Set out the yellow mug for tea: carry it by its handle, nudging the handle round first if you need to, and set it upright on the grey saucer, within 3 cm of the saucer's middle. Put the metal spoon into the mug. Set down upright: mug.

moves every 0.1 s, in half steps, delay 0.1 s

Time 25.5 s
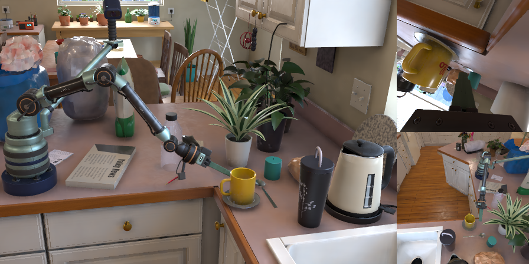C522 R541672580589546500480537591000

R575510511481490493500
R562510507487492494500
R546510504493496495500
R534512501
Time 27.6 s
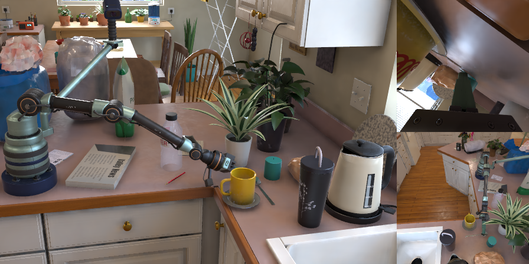C522 R556679589589546504471548583000

R470502528499496510500
R466502524499496510500
R465502517499496508500
R470502514499498508500
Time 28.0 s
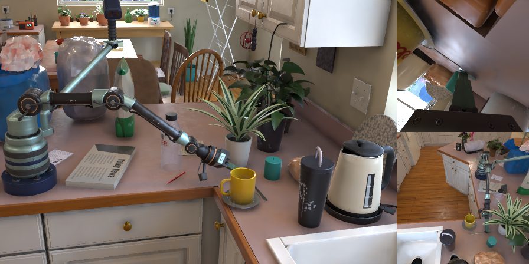C522 R549679594585552507465547581000

R480502509
hold
hold
hold
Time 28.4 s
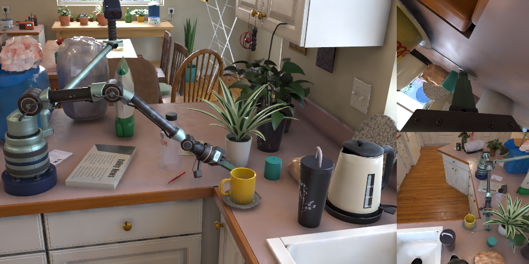C522 R546679595584554507463546581000

R503498494
R505496491
R497498493496498501500
R485500504492494501500
R472502510488490502500
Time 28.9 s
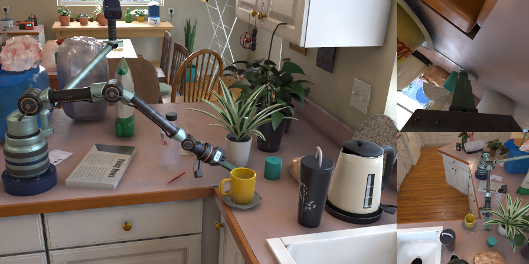C522 R545679594583555507462547579000

R466500513486488502500
R462500511483486504500
R463502507481486505500
R461502503479484505500
